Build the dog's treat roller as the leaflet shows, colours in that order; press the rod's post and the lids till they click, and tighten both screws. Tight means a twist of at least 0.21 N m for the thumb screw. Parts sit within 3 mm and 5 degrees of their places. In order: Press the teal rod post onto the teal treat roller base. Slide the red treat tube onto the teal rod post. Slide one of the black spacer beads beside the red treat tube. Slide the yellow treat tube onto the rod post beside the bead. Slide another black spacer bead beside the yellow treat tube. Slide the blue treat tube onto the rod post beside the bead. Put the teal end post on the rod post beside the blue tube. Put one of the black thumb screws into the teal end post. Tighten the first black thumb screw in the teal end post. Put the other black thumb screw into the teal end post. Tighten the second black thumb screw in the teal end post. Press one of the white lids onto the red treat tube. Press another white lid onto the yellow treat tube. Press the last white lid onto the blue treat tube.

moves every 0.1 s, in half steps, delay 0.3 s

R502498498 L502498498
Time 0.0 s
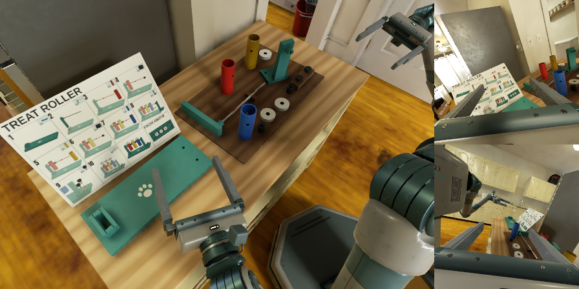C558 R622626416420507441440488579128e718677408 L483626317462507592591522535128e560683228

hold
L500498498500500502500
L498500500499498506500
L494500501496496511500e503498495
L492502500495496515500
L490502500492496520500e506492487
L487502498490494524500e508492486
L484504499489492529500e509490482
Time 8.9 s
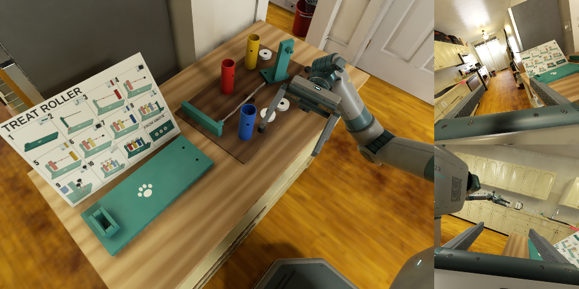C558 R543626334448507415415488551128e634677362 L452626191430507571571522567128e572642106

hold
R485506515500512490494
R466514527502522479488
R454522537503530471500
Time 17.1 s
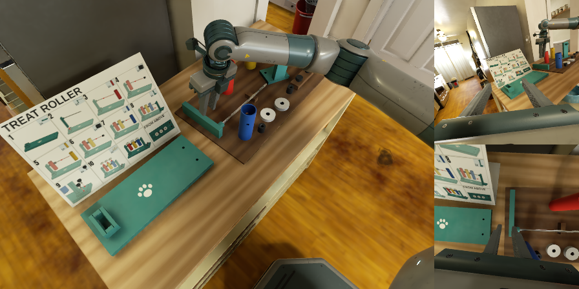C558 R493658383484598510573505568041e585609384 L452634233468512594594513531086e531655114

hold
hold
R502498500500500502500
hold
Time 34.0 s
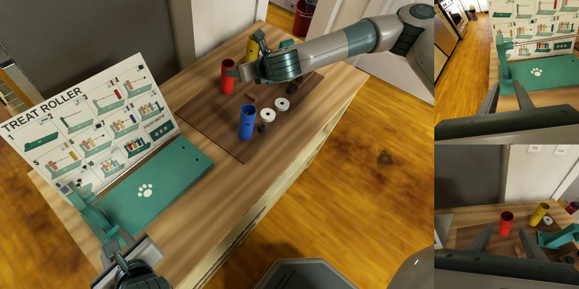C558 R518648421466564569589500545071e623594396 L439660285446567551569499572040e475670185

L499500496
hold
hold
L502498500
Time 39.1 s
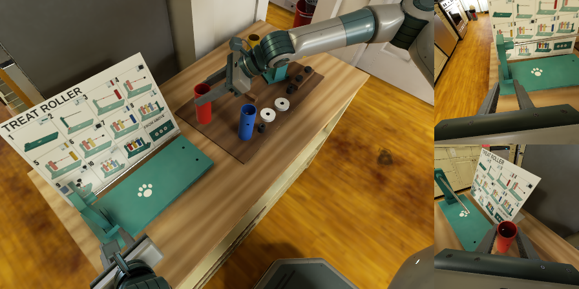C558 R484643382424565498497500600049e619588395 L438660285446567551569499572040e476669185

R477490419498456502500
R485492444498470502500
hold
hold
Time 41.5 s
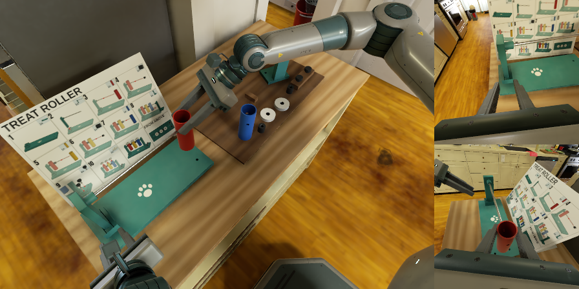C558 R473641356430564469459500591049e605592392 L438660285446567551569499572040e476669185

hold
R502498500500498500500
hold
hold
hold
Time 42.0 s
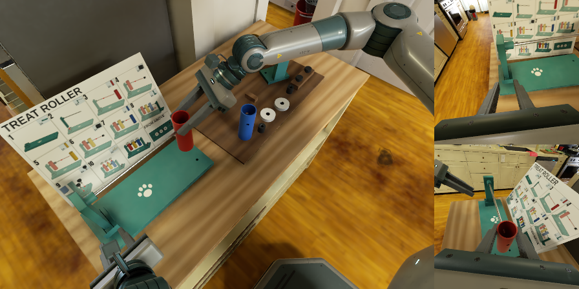C558 R473641356430564469459500591049e604592392 L438660285446567551569499572040e476669185

R494498489
R486498480
R478498472
R476498472
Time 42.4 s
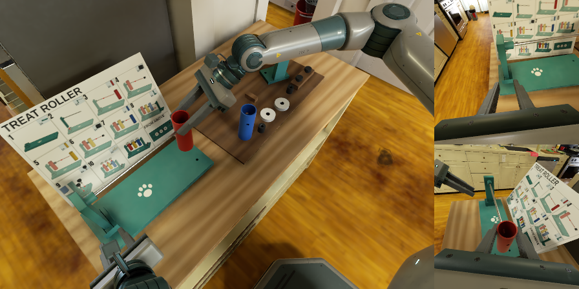C558 R472641356430564468458500591049e603592392 L438660285446567551569499572040e476669185

R476496470
R476496472
R473498466
R466498462
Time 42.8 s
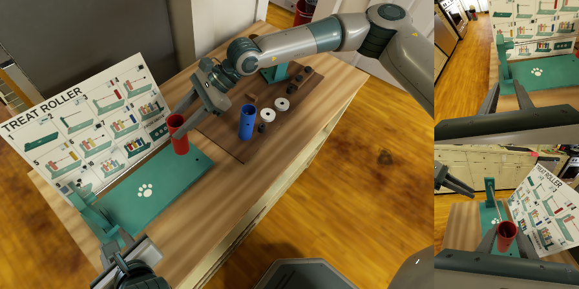C558 R469641352431565468458500591049e599591390 L438660285446567551569499572040e476669185

R458498451
R451498444e437490469
R446498439e432488464
R445498437
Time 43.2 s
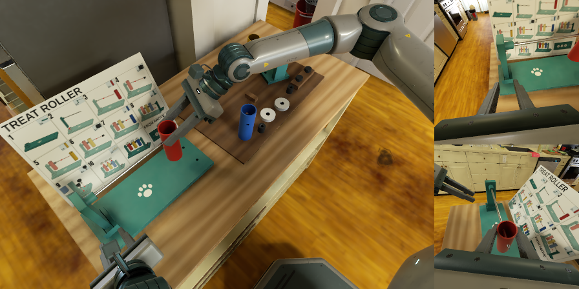C558 R464641346431564468458500591049e593591388 L438660285446567551569499572040e476669185

R445498437
R445498437
R443498437
R443498437
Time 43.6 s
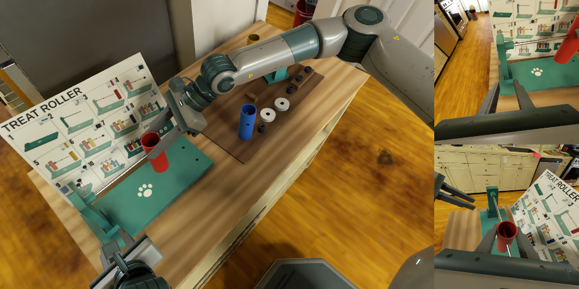C558 R454641336431565468458500591049e582588382 L438660285446567551569499573040e476669185

R445498437
R445498437
R446498439
R448498441
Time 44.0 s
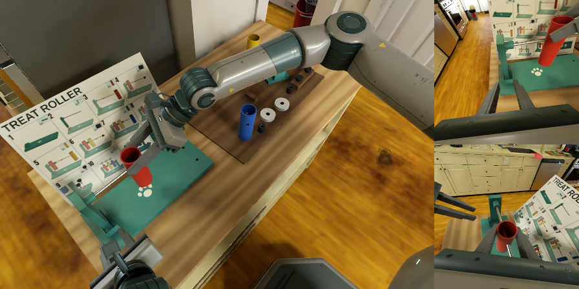C558 R443641325431565468458500591049e570588374 L438660285446567551569499573040e476669185

R460498453
R473498466
R486498482
hold
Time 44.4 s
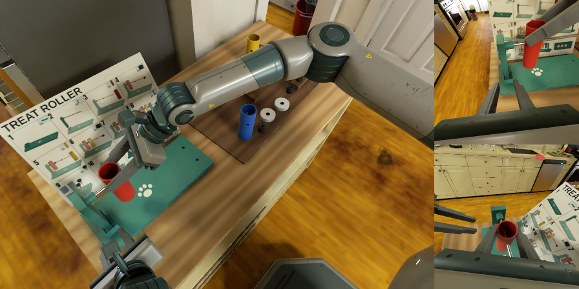C558 R433641314431565468458500591049e559588365 L438660285446567551569499573040e476669185

hold
hold
R504498499500500500510
R504498499500500500509
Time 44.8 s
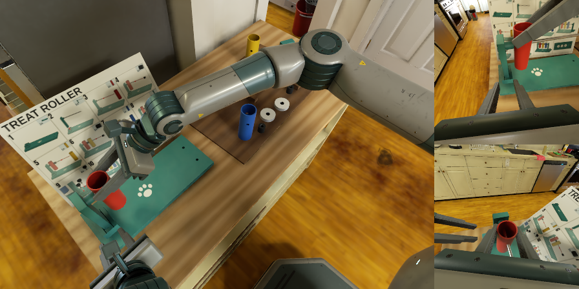C558 R429641309430564468458500591049e555589360 L438660285446567551569499572040e476669185

hold
hold
R506494501
R513476506
R524454510
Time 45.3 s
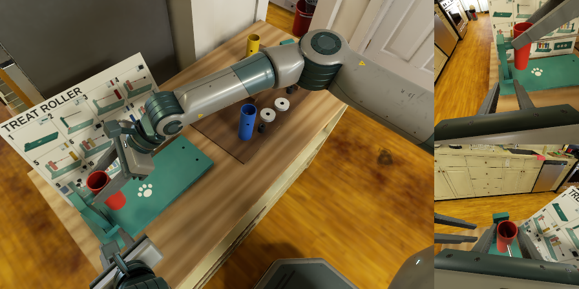C558 R429642309431565468458500591058e555589360 L438660285447567551569499572040e476669185

R533432514e524454518
R539420515e530448521
R549412523500502500500e540444527
R563416533500504500500
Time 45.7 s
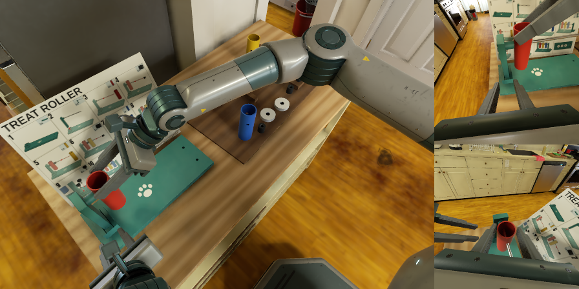C558 R432635311430564468458500591058e558584363 L438660285447567552569499572040e476669185

R583444550500506498500
R600480565500508498500
R609506573500510498500
R612516575500512498497
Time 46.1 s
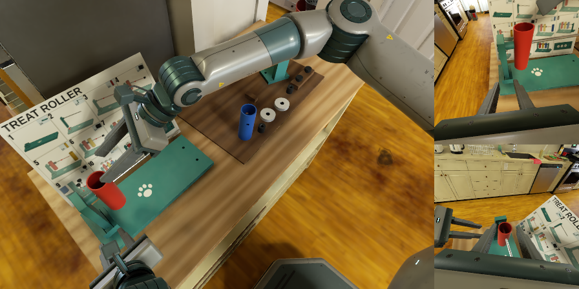C558 R440622315430564470460500592058e565576367 L438660285447567552569499572040e476669185

R614518574500512498500e603492558
R611518573500512498500e606496553
R613518572502510498500e609500549
R612520575501510496500e610508544
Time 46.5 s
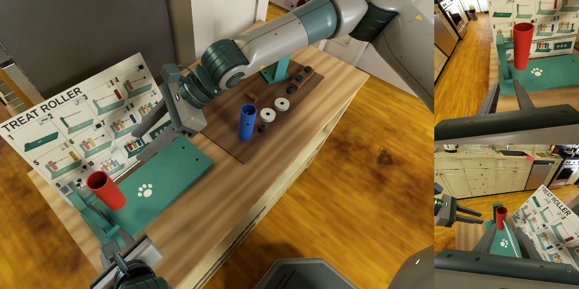C558 R458623328428565474467500594055e582571379 L438660285447567552569499572040e476669185

R612518575501512496500e613510540
R612518575499512496500e612514534
R612518575500512498500e617516529
R612518575500512498497e618518522
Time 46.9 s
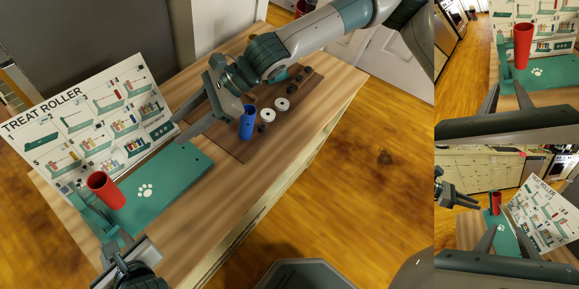C558 R480626343427566481474500597055e607571389 L438660285447567552569499572040e476669185

R611518573500512498500e619520516
R611518573499510496500
R611518573501510496500
R609518573501512496500
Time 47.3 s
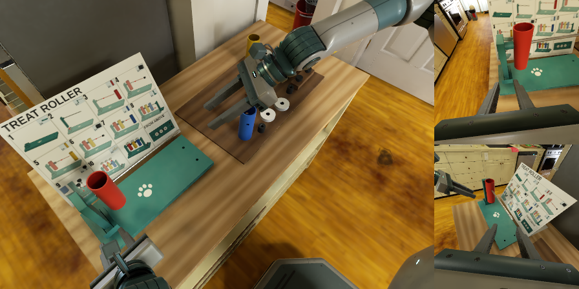C558 R500630357426566486482500598052e629574394 L438660285447567552569499572040e476669185

R609518573502512498500e621528491
R609522571500512498500e619532486
R607532569500512498497e612534481
R600548565500514498500
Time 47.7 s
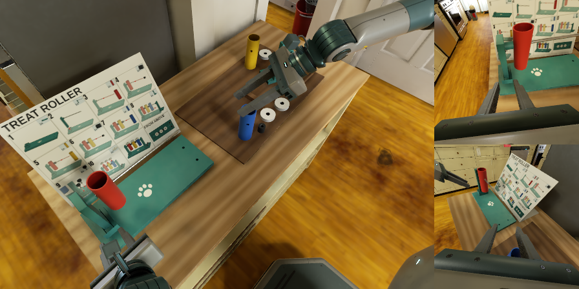C558 R520633370427567492489500599052e652579394 L438660285447567552569499572040e476669185

R581576554501514496500
R561600541501516496500
R535616526502514498500
R517624513500514498500e493542505
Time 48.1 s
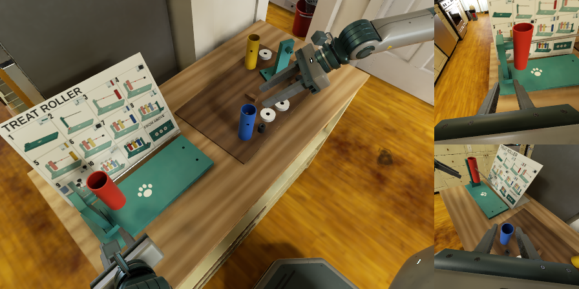C558 R536639381427568497496501600052e668584391 L439660285446567552569499572040e476669185

R507628503500512498500e476546511
R502620500502512498500e472548511 Le498500500
R504584497e479536508
R502540498
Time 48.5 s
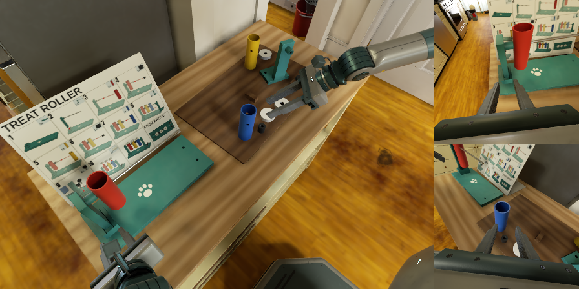C558 R542663386428569504505501600049e672594391 L438660285446567551569499572040e476669185

R502508498
R502498498
hold
hold
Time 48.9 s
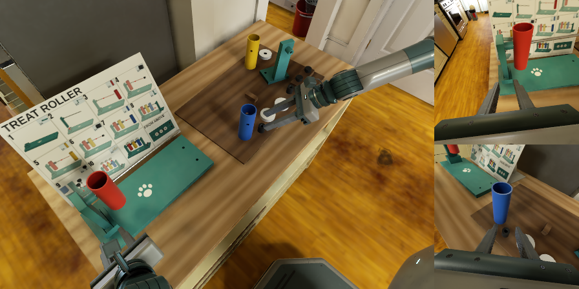C558 R542675386429570506509500600049e670599391 L438660285446567551569499572040e476669185

hold
hold
R500496498
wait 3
R494516499500500500493
R488534500500500500489
R484546499
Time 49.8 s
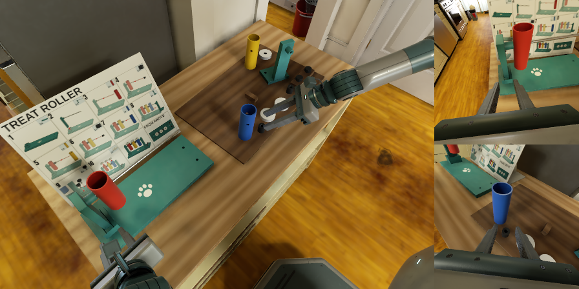C558 R542674386429570506509500600049e670599392 L438660285446567551569499572040e476669185

R484544501
R487534498
R492524500
hold
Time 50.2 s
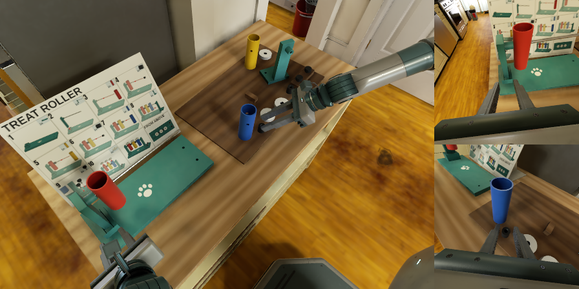C558 R540679386429570506509500600038e667601392 L438660285446567551569499572040e476669185

R500504498
hold
hold
R502498498500500500462
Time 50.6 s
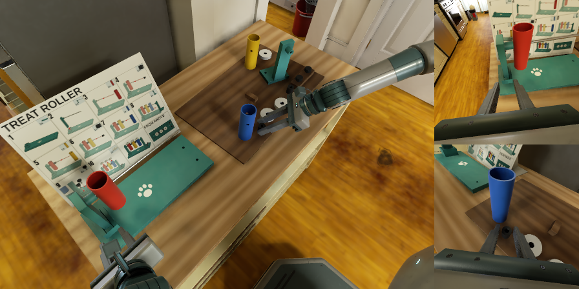C558 R538684386429570506509500600038e664605393 L438660285446567551569499572040e476669185

hold
hold
hold
hold
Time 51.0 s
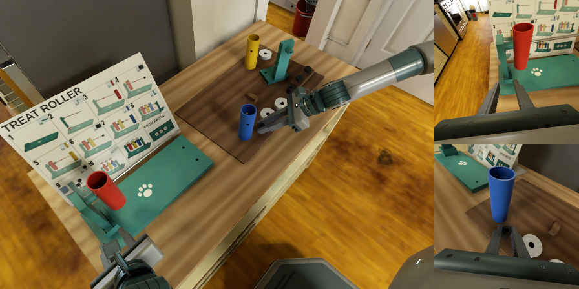C558 R538685386429570506509500600024e664605393 L438660285446567551569499572040e476669185

hold
R500478498
R499454496498502500500e504474501
R499426486494506501500e510464500
R500414469486510501500e510460500
R499422451478514500500
R498440437470520502500
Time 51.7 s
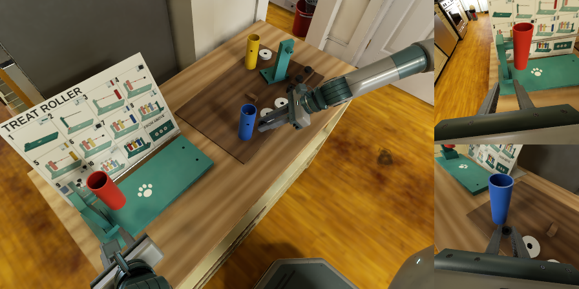C558 R538680386429570506510501600024e665603393 L438660285446567551569500572040e476669185

R498454427464522501500
R498458423462524501500
R498458423462524501500
R496460423464524503500
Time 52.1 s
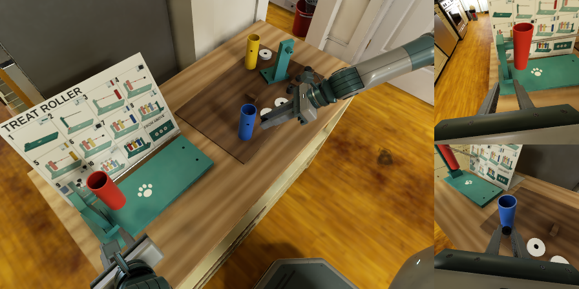C558 R538667378429570504520515597024e666598393 L438660285446567551569499572040e476669185

R494462428464524503500e481498508
R489462433464524501500
R485464440462524501500
R480468447462524501500
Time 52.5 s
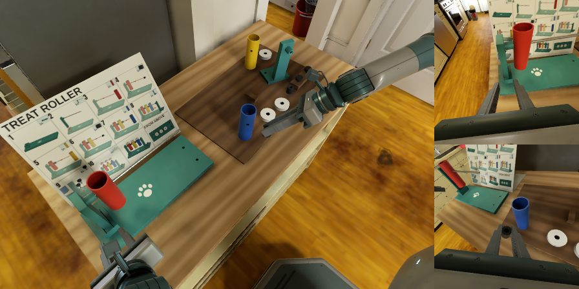C558 R537660364428570498534537587024e665598393 L438660285446567551569499572040e476669185

R473470454462524503500
R467472464464524503500
R460476473464524503500e457502508
R454478480464524501500e455506509
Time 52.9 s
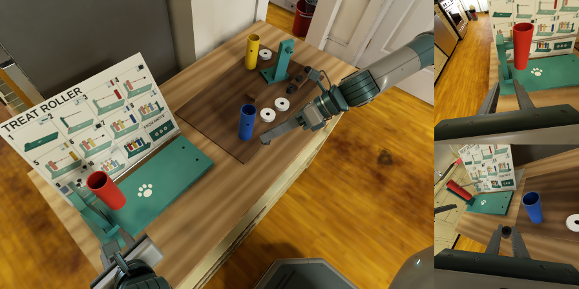C558 R534654354427568493545556569024e661598394 L438660285446567551569499572040e476669185

R447480488462524503500e450508505
R442484493462524503500
R436488504464524503500
R431490511464524501500
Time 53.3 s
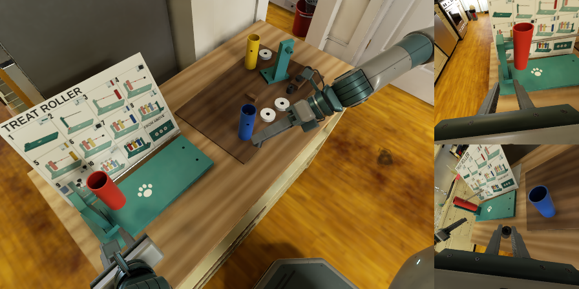C558 R527650350425565489554570547024e654599396 L438660285446567551569499572040e476669185

R426490516464524501500
R424494518464526501500e443520503
R423492521464526503500e443520501
R423494523464526503500e443520499
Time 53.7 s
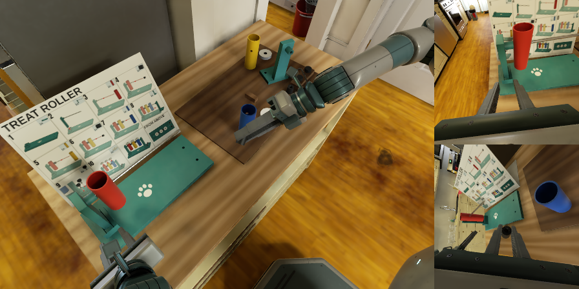C558 R513648351423562485559579518024e642603397 L438660285446567551569499572040e476669184

R423494523464524503500
R423492523464526503500
R423492523464526503500
R423492523464526503500
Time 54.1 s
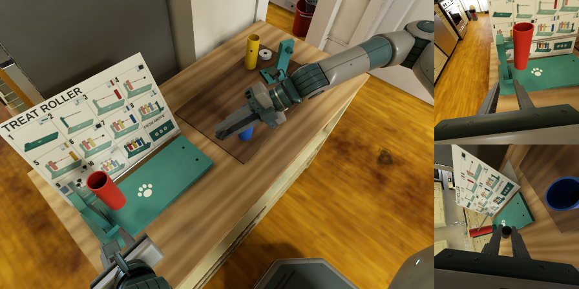C558 R498647355420557483559580490024e632606397 L438660285446567551569499572040e476669185

R423494523464524503500e443526490
R429494522466524502500e443524488
R450494516476518502500e460516491
hold
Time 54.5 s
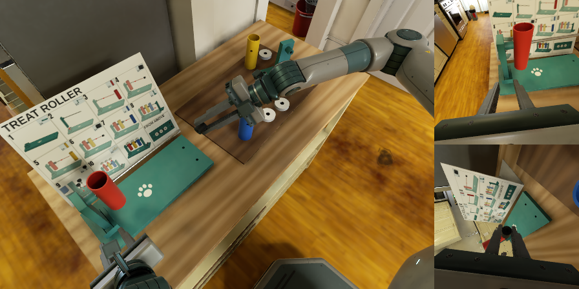C558 R486647359417553483556576466024e624610396 L438660285446567551569499573040e476669185

hold
hold
hold
hold
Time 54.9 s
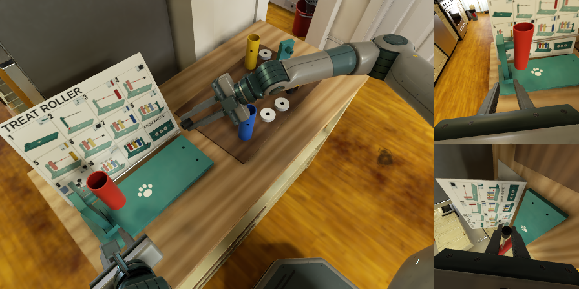C558 R477646362415550484551571451024e617613394 L438660285446567551569499572040e476669184

hold
R500498498
R497500494
R494500491
R494502489
R494500489
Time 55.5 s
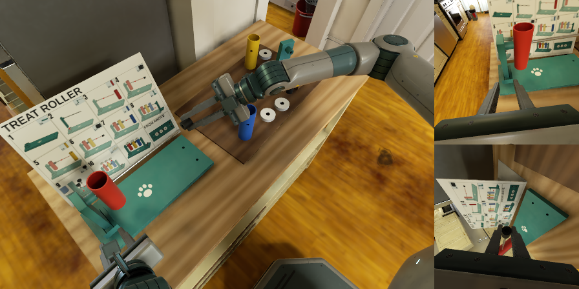C558 R477646361415550484551571451024e617613394 L438660285446567551569499572040e476669184

R494500489
R493498487
R492498487
R492498487
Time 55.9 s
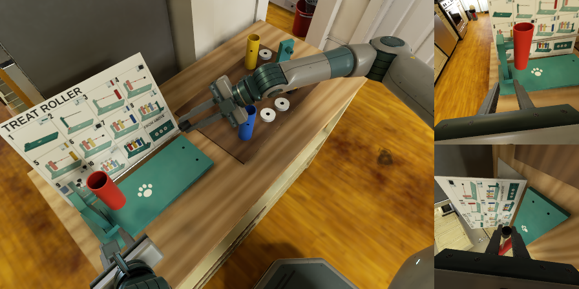C558 R476647360415550485551571451024e615614394 L438660285446567551569499572040e476669184

R492498489
R494498489
R494498489
R494498491
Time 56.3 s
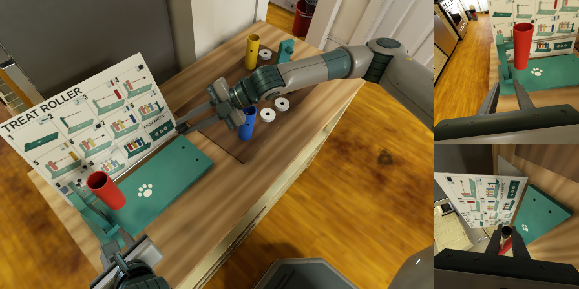C558 R474647358415550484551571451024e613615393 L438660285446567551569499572040e476669184

hold
hold
hold
hold
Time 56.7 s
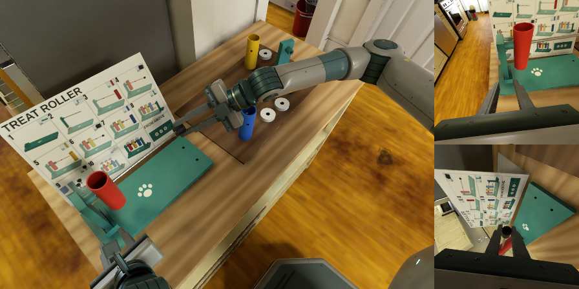C558 R473647356415550484551571451024e611616393 L438660285446567551569499572040e476669184

hold
R504500499
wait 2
R493498487
R481498475e468498492
R464498458e448502485
R451500446e435506480
R446500439500500500500
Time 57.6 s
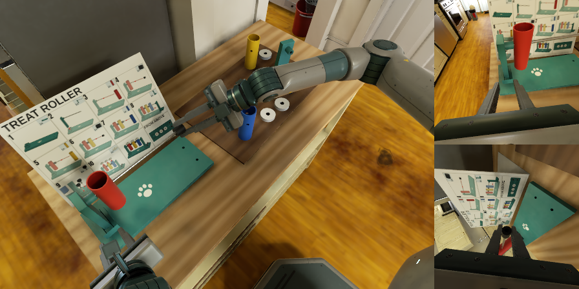C558 R472647355415550484551571451024e609616392 L438660285446567551569499572040e476669184

R443500437
R443500437
R443500437500500500500e427536459
R445500437e429536456
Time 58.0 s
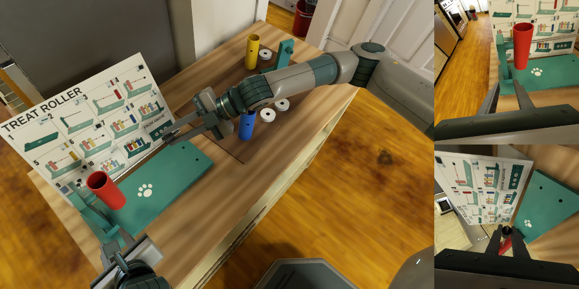C558 R465647348415550484551571451024e601617390 L438660285446567551569499572040e476669185

R445500437
R443500437e429538448
R443500437e431536446
R446500439
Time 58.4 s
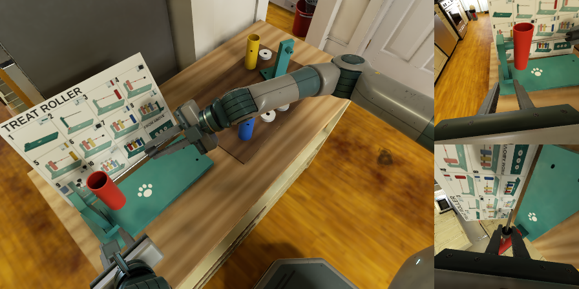C558 R455647337415551484551571451024e589622383 L438660285446567551569499572040e476669185

R448500443
R459500453
R471500465
R486500480
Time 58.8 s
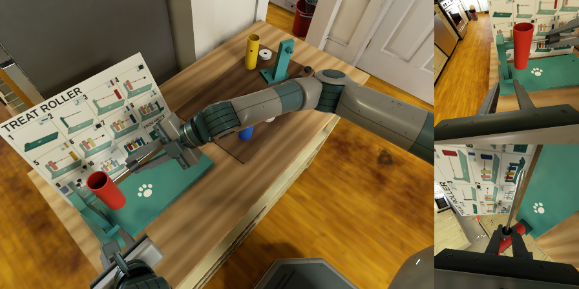C558 R444647326415551484552570451024e576627374 L438660285446567551569499573040e476669185

hold
hold
hold
hold
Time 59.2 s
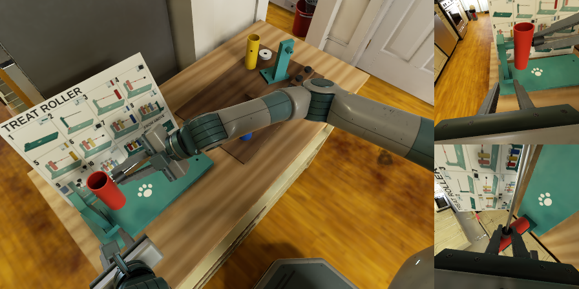C558 R438647319415551484551571451024e569628368 L438660285446567551569499572040e476669185

R502498500500500500500
hold
hold
hold
R504498499500500500510
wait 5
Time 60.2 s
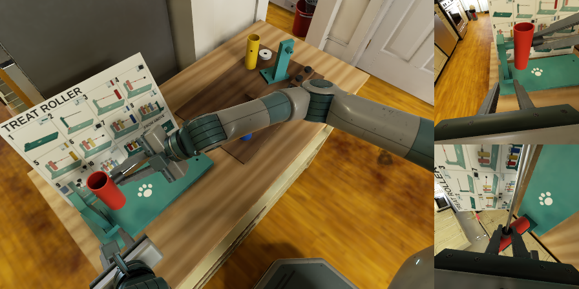C558 R438647319415551484551571451024e569628368 L438660285446567551569499572040e476669184

R510490500
R528476499
R550460493e521510512
R569440487e526508518
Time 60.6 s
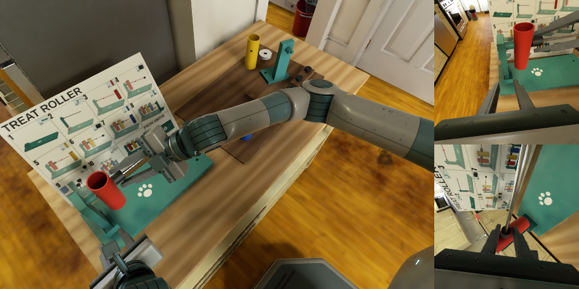C558 R438647319415551484551571451034e569629368 L438660285446567551569499572040e476669185

R581436497503500495503
R585444531510502488500
R584462570519504480500
R580482601523506473500e544422551
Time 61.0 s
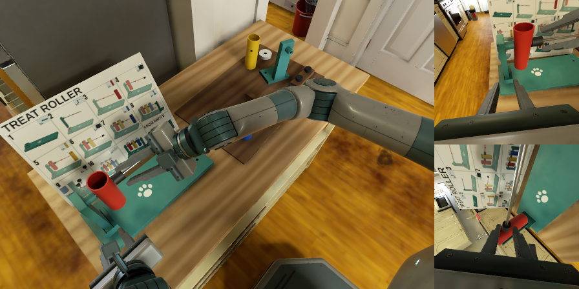C558 R445641318415551484551571451034e573629370 L438660285447567552569499572040e476669185

R575492616527506469505e543416547
R572498625526508467500e544424540
R570500625526508467503e543430535
R573500627528508466500
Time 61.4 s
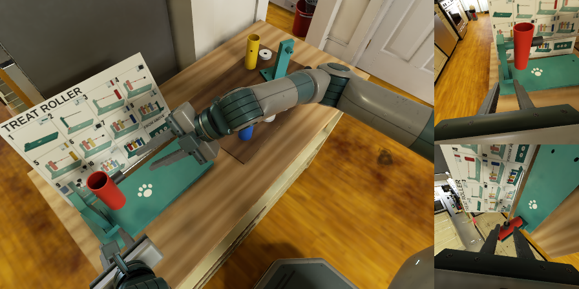C558 R459634327420560491557570457037e580621378 L438660285447567552569499572040e476669185

R573500627529508468503
R573500627529508468500
R572500625529508468503
R572500625528508466500e527452513
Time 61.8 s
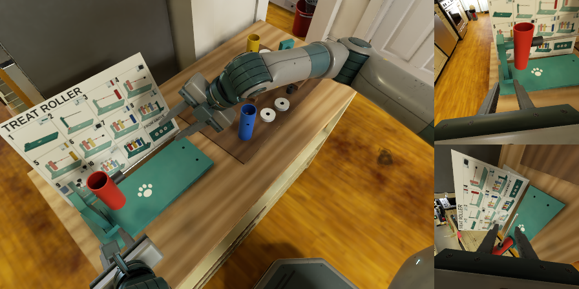C558 R471634350434575506569564465045e588607385 L438660285447567551569499572040e476669184

R572498625528508466503e524456510
R573498627529508468500e524458510
R574500624529508468503
R573498627529508468500
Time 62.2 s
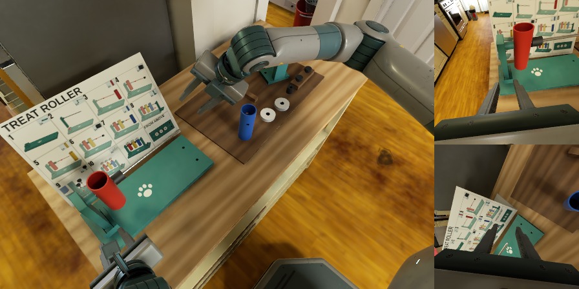C558 R484635372450584522579555472051e594599389 L438660285446567551569499572040e476669184

R574502624529508468503
R574506624529508468500
R572510623529508468503
R572514621529508468500
